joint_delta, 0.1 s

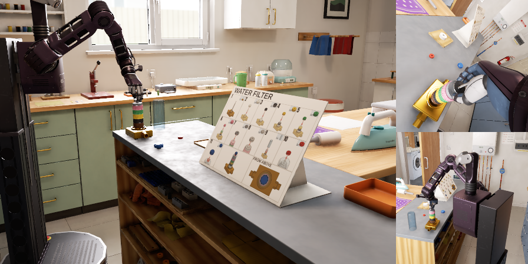R joints 128 11 -138 114 96 -76 152, 453 -108 171, 0 0 -100, 41 -91 0, 25, tips 12 19 104, 20 57 105, 5 56 105, -8 34 55, -18 33 49. Torso joints 724. Base. Camera 447 -1765 419, 16 96 -24, 99 -17 -1

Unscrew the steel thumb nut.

R528550483594337577389484t502517495i499492498m500493498r500500498l501500498 B500500500
